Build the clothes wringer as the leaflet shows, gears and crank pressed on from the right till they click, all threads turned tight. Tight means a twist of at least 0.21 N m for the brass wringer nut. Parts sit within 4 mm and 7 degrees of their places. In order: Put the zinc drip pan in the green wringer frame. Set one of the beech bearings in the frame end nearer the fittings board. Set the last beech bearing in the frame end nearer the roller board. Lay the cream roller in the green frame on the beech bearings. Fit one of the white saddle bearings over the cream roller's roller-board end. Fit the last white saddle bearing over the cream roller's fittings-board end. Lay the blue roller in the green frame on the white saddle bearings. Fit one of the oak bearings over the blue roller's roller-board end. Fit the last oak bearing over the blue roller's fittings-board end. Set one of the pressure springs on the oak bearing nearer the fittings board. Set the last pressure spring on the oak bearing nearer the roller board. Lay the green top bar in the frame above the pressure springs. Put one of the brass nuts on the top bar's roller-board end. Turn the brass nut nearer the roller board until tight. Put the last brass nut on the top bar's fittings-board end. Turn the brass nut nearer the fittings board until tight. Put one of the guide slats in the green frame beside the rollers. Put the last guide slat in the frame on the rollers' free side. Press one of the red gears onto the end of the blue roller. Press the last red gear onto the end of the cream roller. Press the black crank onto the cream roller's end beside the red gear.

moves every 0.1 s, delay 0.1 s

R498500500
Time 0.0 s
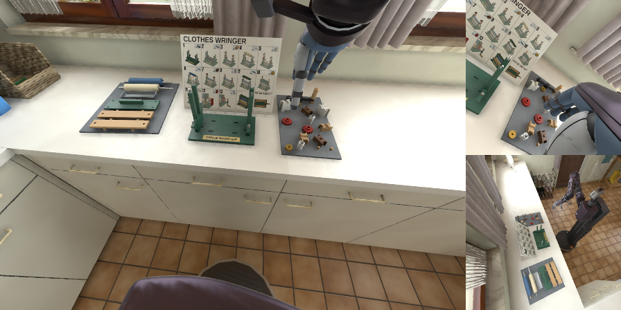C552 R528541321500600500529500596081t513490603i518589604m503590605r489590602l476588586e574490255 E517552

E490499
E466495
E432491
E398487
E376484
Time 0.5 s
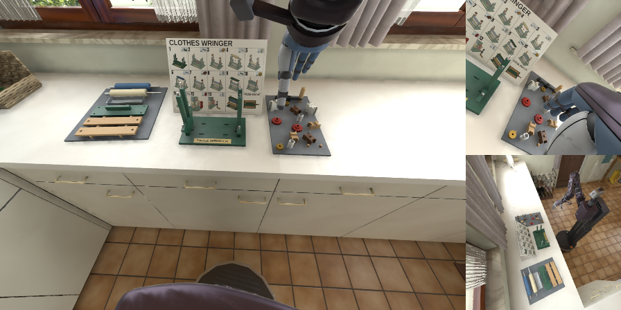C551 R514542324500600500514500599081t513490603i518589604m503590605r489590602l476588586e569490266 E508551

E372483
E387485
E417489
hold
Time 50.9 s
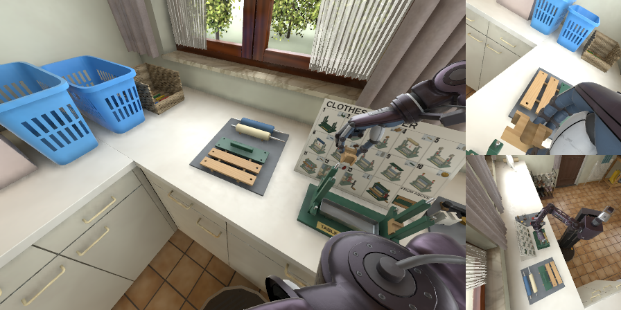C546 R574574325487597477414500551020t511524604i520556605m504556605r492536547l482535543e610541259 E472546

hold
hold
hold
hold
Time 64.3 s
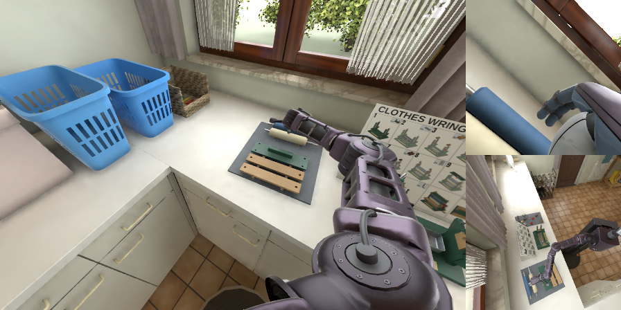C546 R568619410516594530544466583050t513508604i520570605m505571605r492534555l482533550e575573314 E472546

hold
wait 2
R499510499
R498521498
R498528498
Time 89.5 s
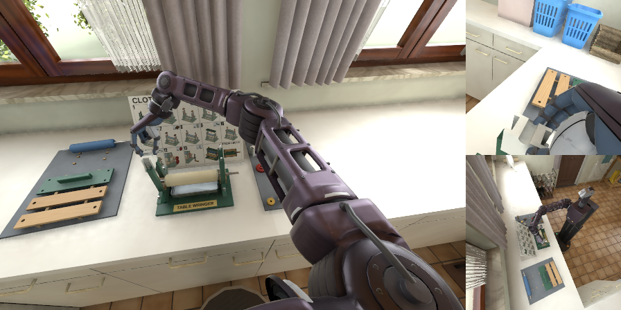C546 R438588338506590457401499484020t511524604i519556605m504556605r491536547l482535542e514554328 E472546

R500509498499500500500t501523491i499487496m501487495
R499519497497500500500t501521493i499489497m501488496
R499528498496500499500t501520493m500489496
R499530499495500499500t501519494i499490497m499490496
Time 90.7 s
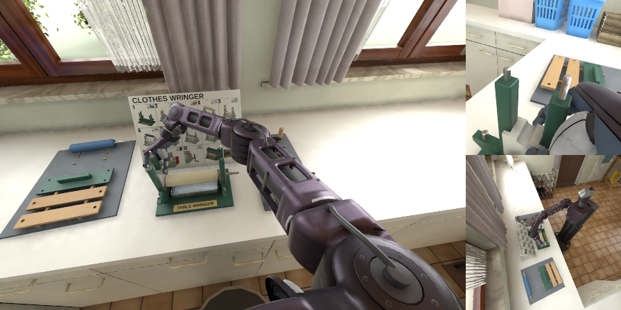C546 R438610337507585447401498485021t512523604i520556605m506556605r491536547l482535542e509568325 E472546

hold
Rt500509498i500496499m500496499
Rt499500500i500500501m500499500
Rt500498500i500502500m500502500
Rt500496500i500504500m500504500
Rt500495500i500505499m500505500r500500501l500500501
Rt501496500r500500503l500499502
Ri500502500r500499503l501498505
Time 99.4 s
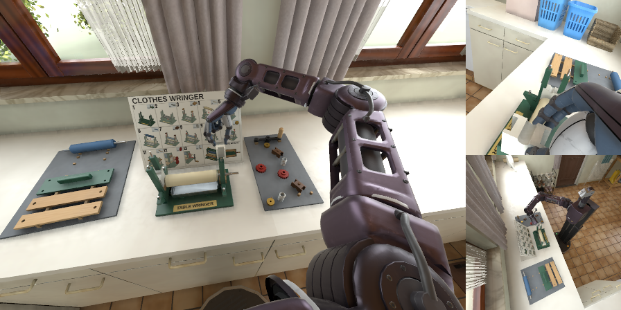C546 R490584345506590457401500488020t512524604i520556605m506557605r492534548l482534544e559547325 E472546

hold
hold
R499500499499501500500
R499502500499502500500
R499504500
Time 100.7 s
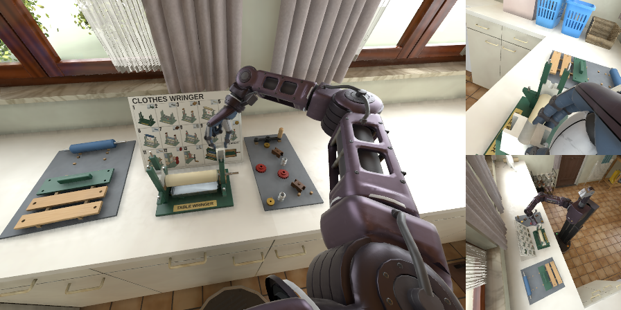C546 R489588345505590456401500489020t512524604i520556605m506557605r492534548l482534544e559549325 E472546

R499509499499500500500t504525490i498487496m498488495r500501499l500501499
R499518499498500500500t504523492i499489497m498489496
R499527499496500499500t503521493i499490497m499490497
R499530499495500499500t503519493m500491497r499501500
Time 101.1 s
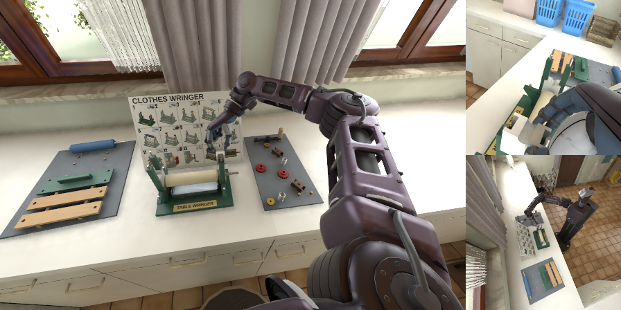C546 R489594345505589454401500489020t513524604i520556605m505557605r492535547l482535543e558552326 E472546

R499532500495501499500t502518494i499490497
R499532500495500499500i499491497m500492497e493514501
R499530500t502517494e493512501
R499526499498500500500e493511502
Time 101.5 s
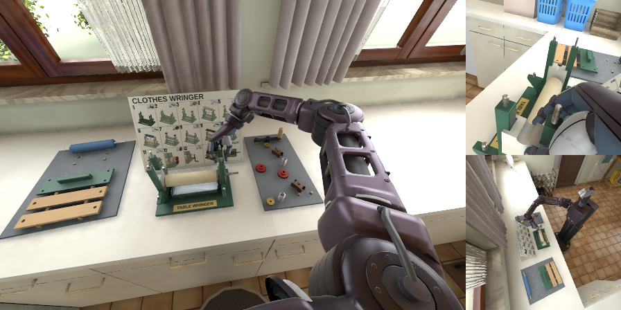C546 R489606345506585448401501489021t513524604i521556605m505557605r491536547l482535543e555558327 E472546

R499516499
Rt501517495i498492498
Rm499493498
hold
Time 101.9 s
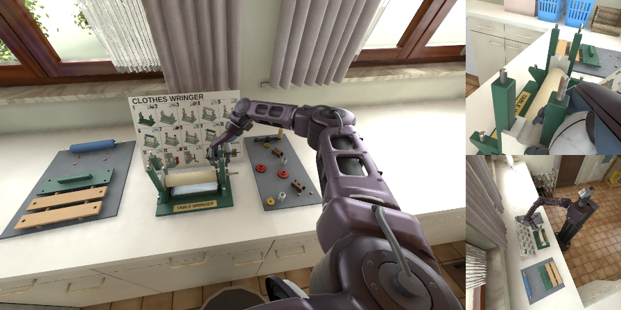C546 R489610345506585447401500489021t513523604i520556605m505557605r491536547l482535543e554560327 E472546

hold
Rt501508498i500496499m500496499
Rt501500500i501500500m501500500
Rt500498500i500502500m500502500
Rt500496500i500504500m500504500
Rt500496500i499504500m500504500
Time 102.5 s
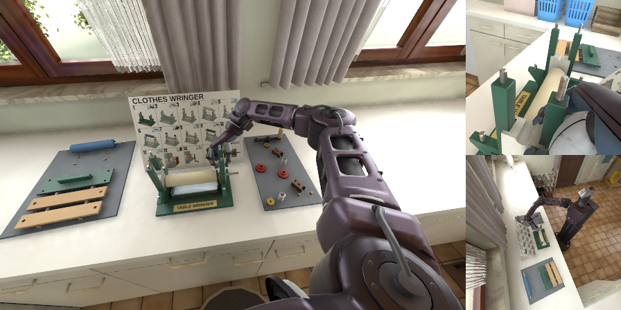C546 R489610345506585447401500490025t513521604i520558605m505558605r491536547l482535543e555560327 E472546

Rt500496500
Ri500501500r500499504l500499501
Rr500499503l500498505
R500491499501500500500r500499506l500499503
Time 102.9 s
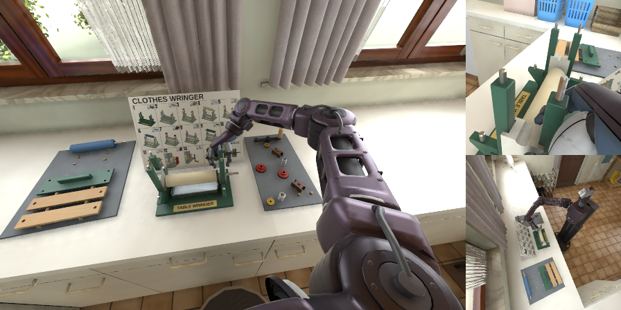C546 R489610345506585447401500490032t513517604i520561605m506562605r491535549l481534543e554560327 E472546

R500476499503500500500i500501500
R500459498511500501500r500499504l501499503
R500446495521500503500r500500502l501499504
R500444494525501504500t500491500i500508500m500509500e529469488
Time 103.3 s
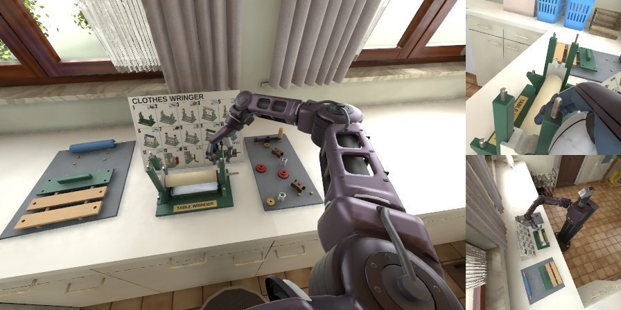C546 R489600345505589455401500490033t513517604i520562605m506562605r491534554l482533548e560553325 E472546

R501450495521502503500i500508500e522473489
R502466499514506501500e517481490
R503482504508512500500
R506494508505520500500i500501500
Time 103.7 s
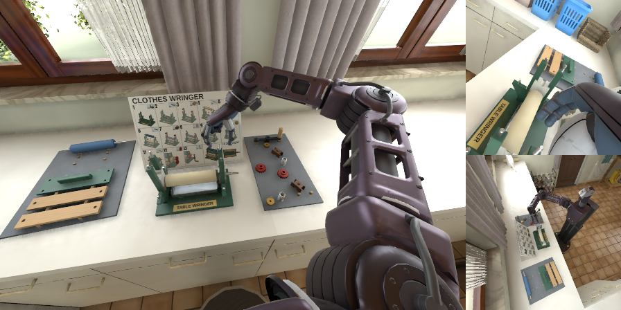C546 R490583346501598480400500495049t512508604i520570605m506571605r491534555l482533550e568544321 E472546

R510499510504527500500
R512500511505532499500
R512502513506533499500
R512503515506534499500
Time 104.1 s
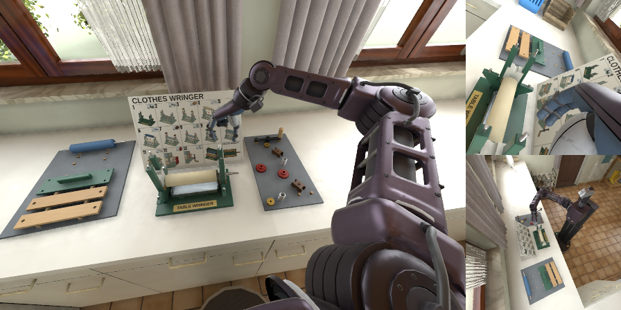C546 R494583350495599487405500531050t512508604i520570605m506571605r491534555l482533550e576544316 E472546

R513506516506534500500
R515509518506534500500
R516512519506534499500e506499495
R517513521505534499500
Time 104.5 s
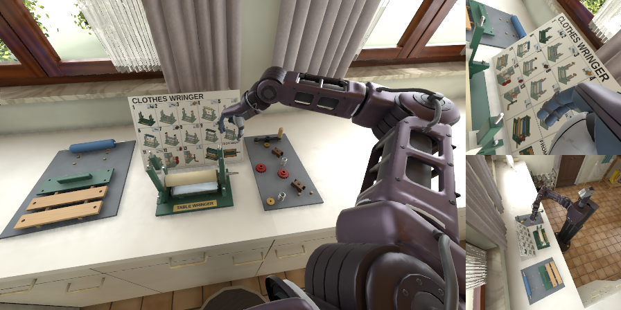C546 R499586358492600498428496570050t512508604i520570605m506571605r491534555l482533550e580544313 E472546

R517513521505534499500
R517514522506534499500
R516515522506534499500
R516515521506534499500
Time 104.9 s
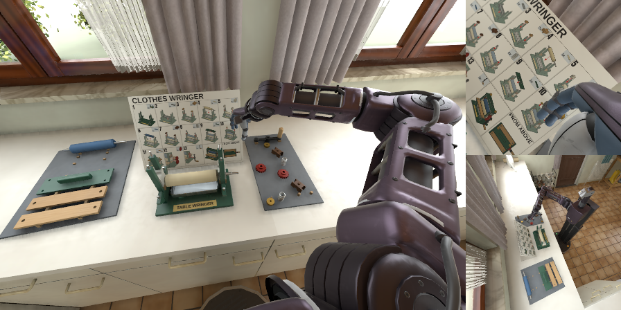C546 R506591366495600508466491594050t512508604i520570605m506571605r491534555l482533550e578545314 E472546

R516514520506533499500
R513511518505528499500
R510509514504522499500
R506505508503514499500
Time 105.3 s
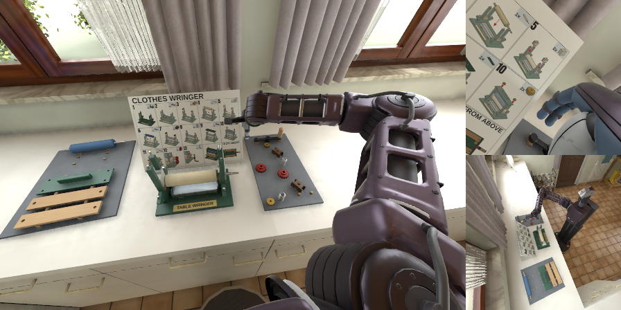C546 R513596374501599515506485599050t513508604i520570605m506571605r491534555l482533550e573547318 E472546

R503502503
R501500500500502500500
hold
R499499498500500500500
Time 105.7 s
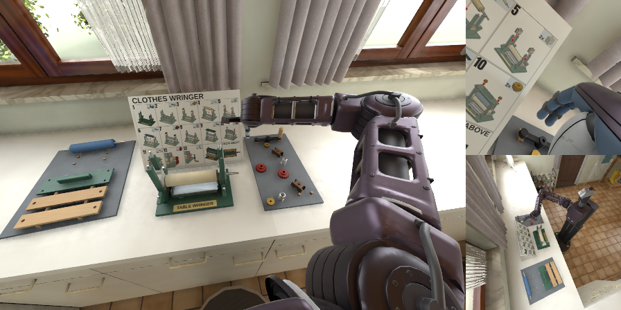C546 R514597376503599517515483597050t513508604i520570605m506571605r491534555l482533550e572547319 E472546

B500501500
B503506503
B508517508
B514530514
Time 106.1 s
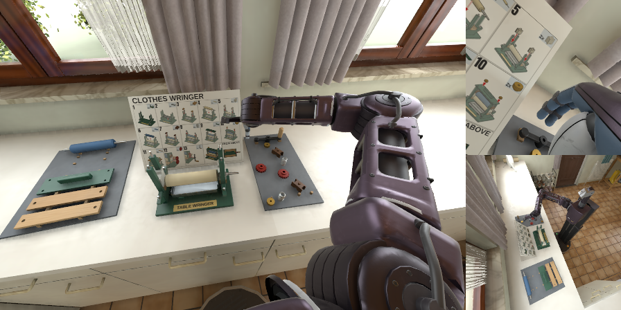C546 R514597376502599517515483597050t512508604i520570605m506571605r491534555l482533550e568547319 E472546

B519542519
B522551523
B525557526
B526560527
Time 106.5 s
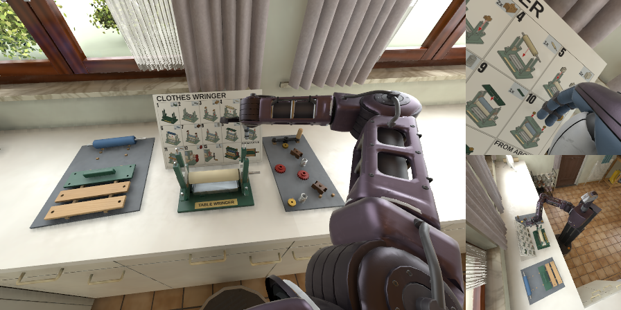C546 R513597376503599517515483597050t512508604i520570605m506571605r491534555l482533550e566547319 E472546

B526558526
B524556525
B522550523
B518541519
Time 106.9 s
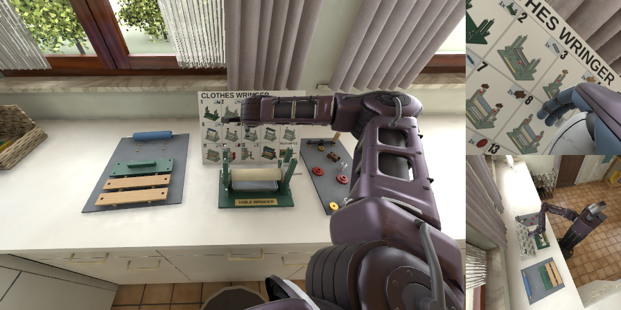C546 R514597376503599517515483597050t513508604i520570605m506571605r491534555l482533550e569547319 E472546

B513530514
B507517508
B504508504
B507509505
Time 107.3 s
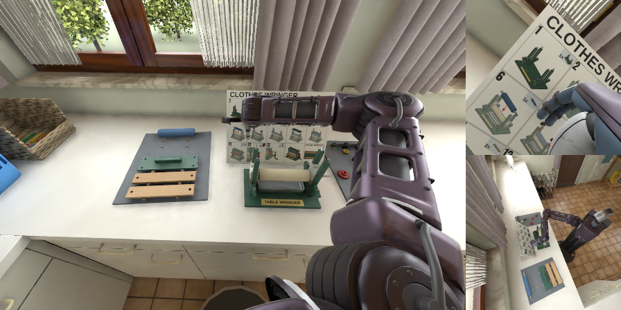C546 R515597376503598517515483597050t513508604i520570605m506571605r491534555l482533550e574547319 E472546

B514519511
B522532518
B529543523
B533550526
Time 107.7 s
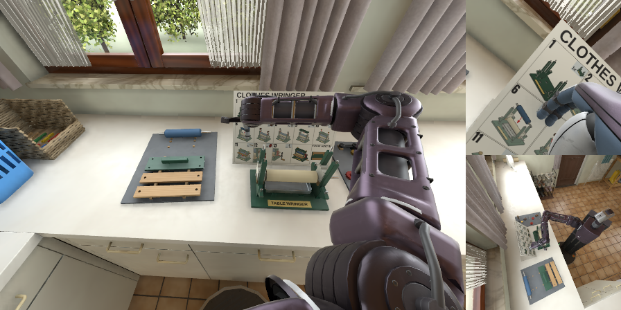C546 R513597376502599517515483597050t512508604i520570605m506571605r491534555l482533550e565547320 E472546

B536554529
B536554529
B534551528
B531548526
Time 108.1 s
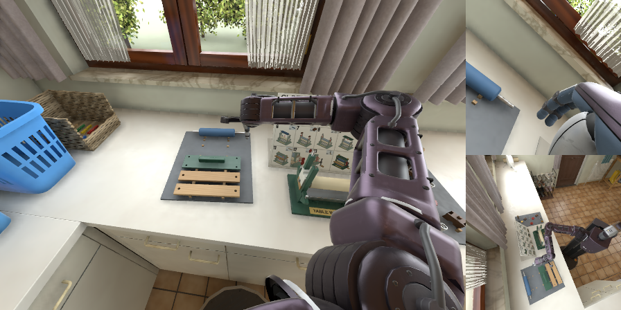C546 R514597376503599517515483597050t512508604i520570605m506571605r491534555l482533550e568547320 E472546

B526540522
B520529516
B512518510
hold
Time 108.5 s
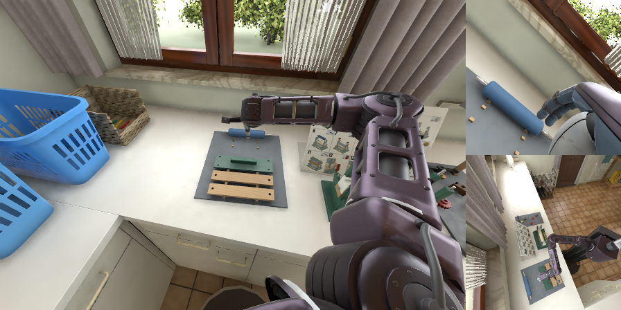C546 R515597376503599517515483597050t513508604i520570605m506571605r491534555l482533550e573547319 E472546

hold
hold
hold
hold
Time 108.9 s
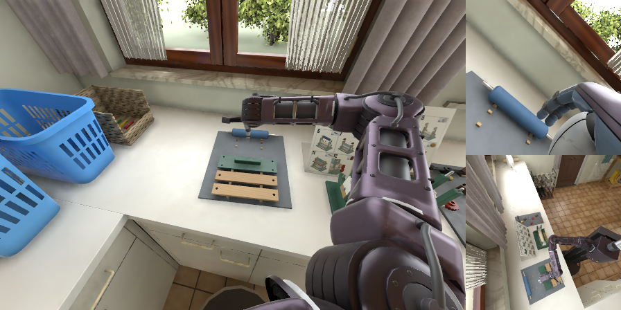C546 R514597376502599517515483597050t512508604i520570605m506571605r491534555l482533550e571547319 E472546

hold
hold
hold
R503505513
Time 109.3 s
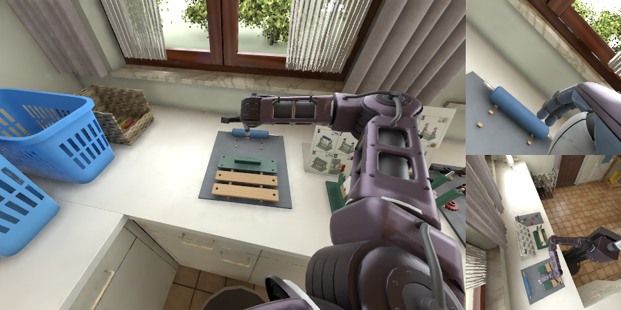C546 R514597376503599517515483597050t512508604i520570605m506571605r491534555l482533550e572547319 E472546

R505511530
R508518548
R510522558
R511524562
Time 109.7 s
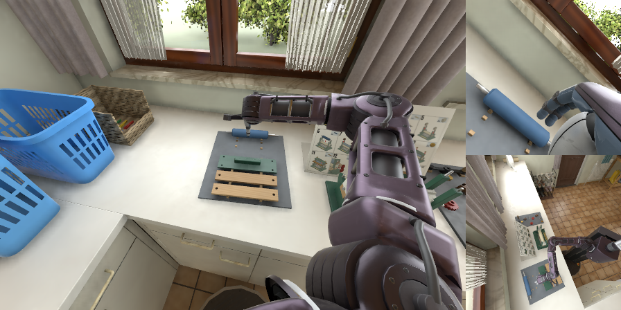C546 R516602389503599516515483597050t513508604i520570605m506571605r491534555l482533550e566550322 E472546

R511523560501499500500e466513514
R509520550e465512513
R507517538
R504518522
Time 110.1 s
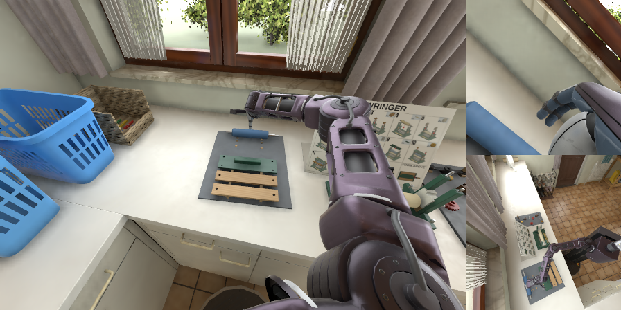C546 R521611411503599516514484598050t513508604i520570605m506571605r491534555l482533550e553555327 E472546

R502520509
R501515501
hold
hold
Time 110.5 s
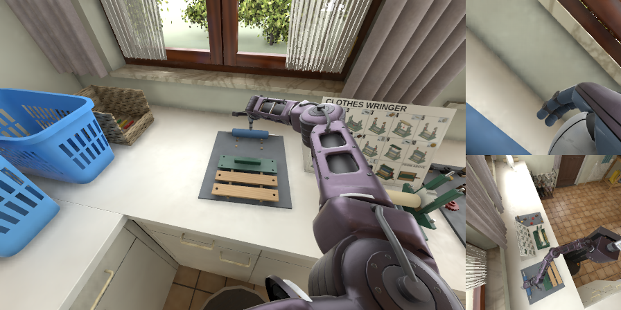C546 R522618415503599517514483598050t512508604i520570605m506571605r491534555l482533550e550559328 E472546

hold
R499509500
R499520501
R498528500500499500500
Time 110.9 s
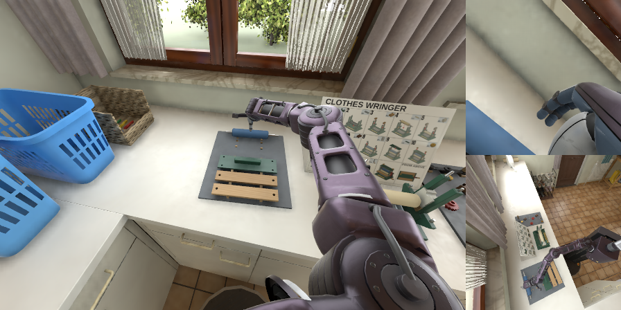C546 R522620415503599517514483598050t513508604i520570605m506571605r491534555l482533550e549559328 E472546

R498527499
R499525498
R500520498t500507500i500494500m500494500
R500512498t500504500i500498500m500498500
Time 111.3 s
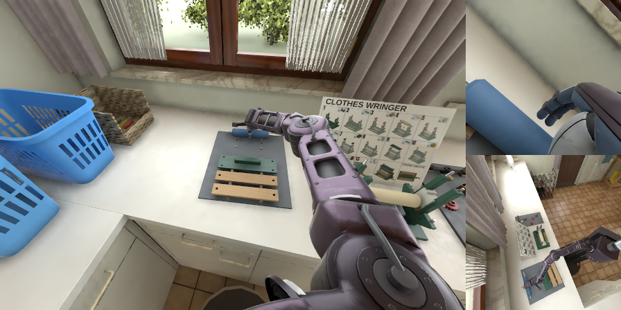C546 R521632416502599517513483598048t513509604i520569605m506570605r491534555l482533550e544567328 E472546

Rt501516498i500493499m500493498r500500499l500500499
Rt500504500i500495500m500495500r500500501l501500500
Rt500498500i500495500r500500501
Rt501508499m500497500r501500500
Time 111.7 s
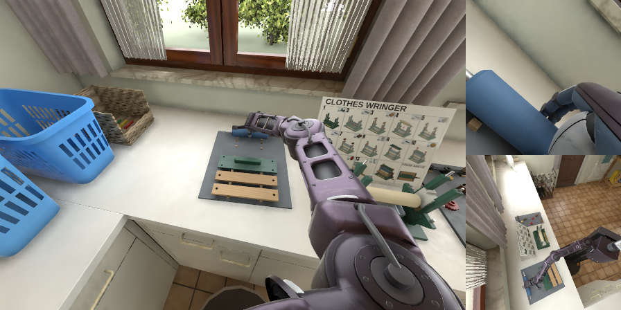C546 R521633416502599517513483598039t513513604i520564605m506565605r491534556l483533550e544568328 E472546

Rt502525494i499490498m499491497r500500497l500500498
Rt504538487i498485496m499486495
Ri498484496m499485495
Rt504537486i498481495m500483494r500500498l501500498
R500498499r500500498
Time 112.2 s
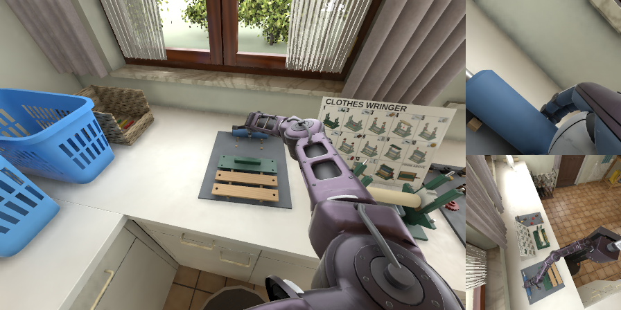C546 R521633415502599517513483598035t513516604i519563605m505564605r492534552l483533547e544568328 E472546

Rr500500498l501500498
Rr500500498l500500498
hold
R500490498t504536486i499482495r500500498l500500498
R500477498
R500461494t503535487i499483496m499484495r500501498l500501499e520474500
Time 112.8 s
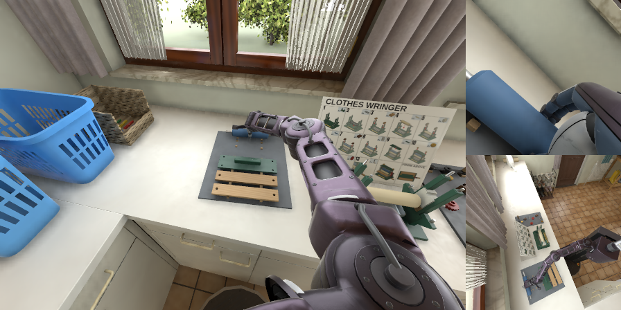C546 R522630415502599517513483598035t513516604i520563605m506563605r492534549l482533544e545566327 E472546

R500450484500498500500e531466497
R501445473500495500500
R502444465500493500500t504533488i498484496m499485495r500501499l500501499
R502444460500492501500t504532489
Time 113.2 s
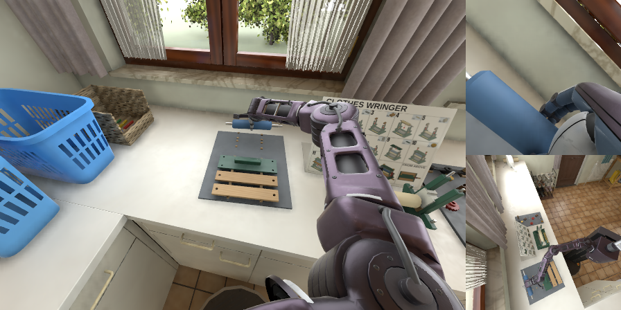C546 R522612408502598517508483598035t512516604i520563605m506564605r492535548l482534543e560554325 E472546

R502444458500492501500
R502444457500491501500r500501499l500501500
R501444457500491500500e534481477
R501445458499491500500
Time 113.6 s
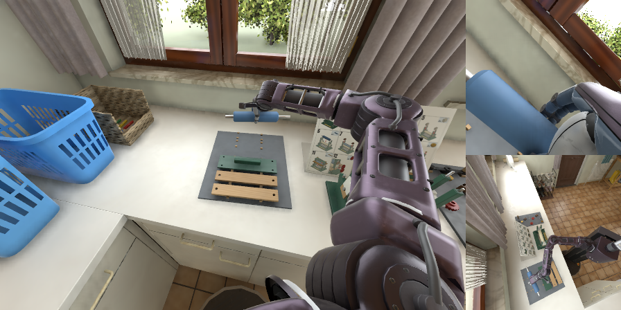C546 R523591392499598518497482598035t513516604i520563605m505564605r492536547l482535543e575547316 E472546

R501447460499492500500
R501455465499493500500
R501464472500495500500
R500476482500496500500
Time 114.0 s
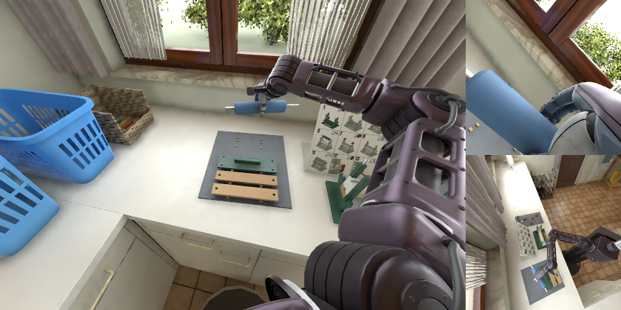C546 R524574379497598517489482598035t513516604i520563605m505563605r492536547l482535543e583543310 E472546

R499487491
hold
hold
B499500499
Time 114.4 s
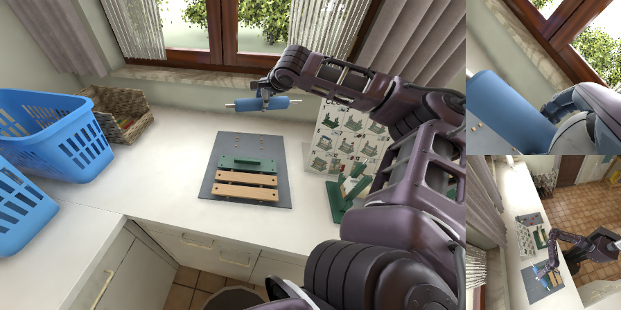C546 R524571377497598517487483598035t513516604i520563605m505563605r492536547l482535543e584543309 E472546

B494497495
B484491486
B471485474
B459480464
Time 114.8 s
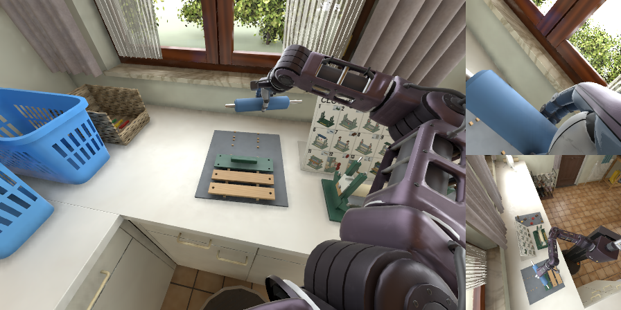C547 R524571377497599517487483598035t513516604i520563605m505563605r492536547l482535543e584543309 E472546

B450476456
R502496495 B444473451
B441472448
B441473448
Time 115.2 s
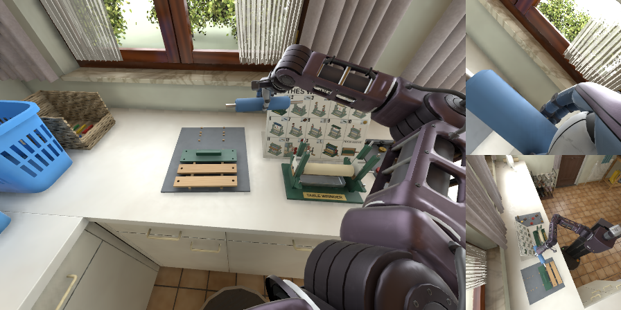C546 R524571377496598517487483598035t513516604i520563605m505563605r492536547l482535543e584543308 E472546

B443474450
B448475454
B457479462
B466483470
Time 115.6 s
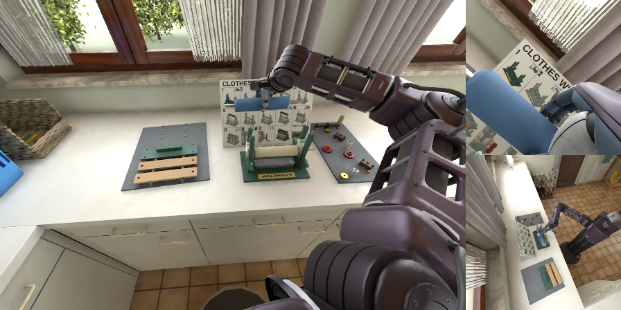C546 R523571377496598517487482598035t513516604i520563605m505563605r492536547l482535543e583543310 E472546

B478489481
hold
hold
hold
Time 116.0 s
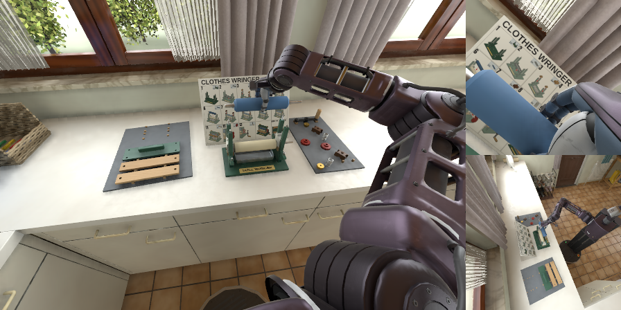C546 R523571378496598517487482597035t513516604i520563605m505563605r492536547l482535543e583543310 E472546

hold
hold
hold
hold
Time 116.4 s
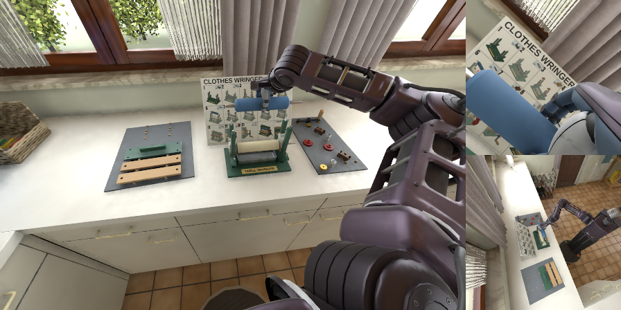C546 R524571377497598517487483598035t513516604i520563605m505563605r492536547l482535543e584543309 E472546

hold
hold
R499510498
R501522498500501499500
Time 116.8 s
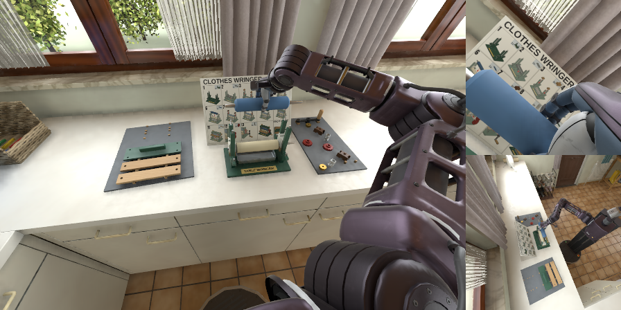C546 R524572377497598517487482598035t513516604i520563605m505563605r492536547l482535543e584543309 E472546

R501533497
R500535498
R499536498
R499534498
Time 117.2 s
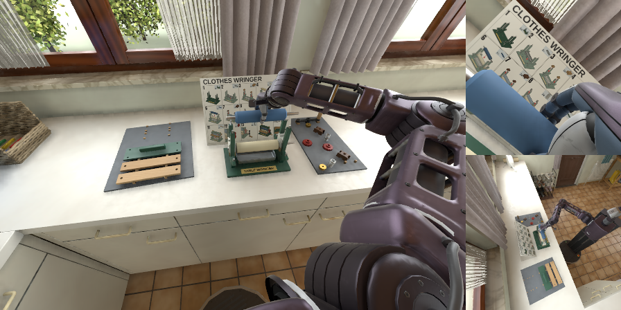C546 R524587377498599517487483598035t513516604i520563605m505563605r492536547l482535543e585547309 E472546

R499531498
R500529498
R500526498
R499521498
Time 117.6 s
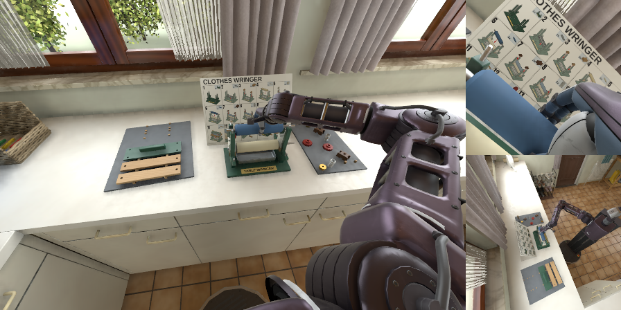C546 R524599377498599517487483598035t513516604i520563605m505563605r492536547l482535543e584551309 E472546

R499512498t502532489
hold
hold
hold
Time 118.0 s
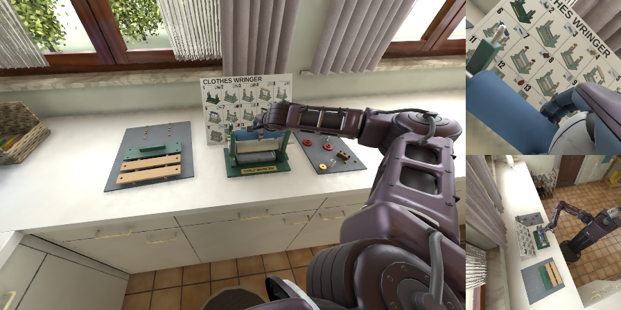C546 R524603377498599517487483598035t512516604i520563605m505564605r492536547l482535543e584552310 E472546

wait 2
R500498498
R501500498
R501502498500501500500
R500503498
